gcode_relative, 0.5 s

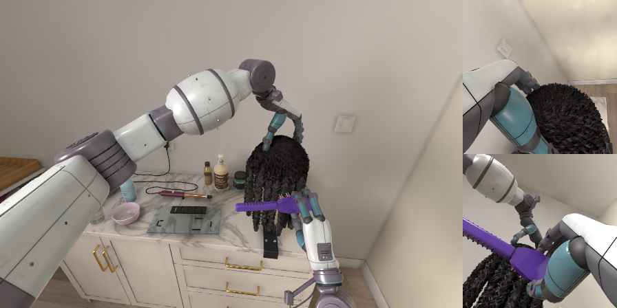R 607 -142 336, 98 20 -3, 3 -1 100, 53, tips 21 20 153, 30 93 155, 5 93 155. L 785 -109 461, 0 1 -100, -56 83 0, 119, tips 21 13 150, 31 -128 154, 6 -131 154. Base. Head 6 29. Camera 149 8 751, 87 9 -48, 10 -100 0

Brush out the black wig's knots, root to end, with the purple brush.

T1 G91 G1 X37.2 Y9.2 Z41.7 A0.3 B-2.0 C-0.6 S38.4
T2 G91 G1 X0.0 Y0.0 Z0.0 A0.0 B0.0 C0.0 S107.1
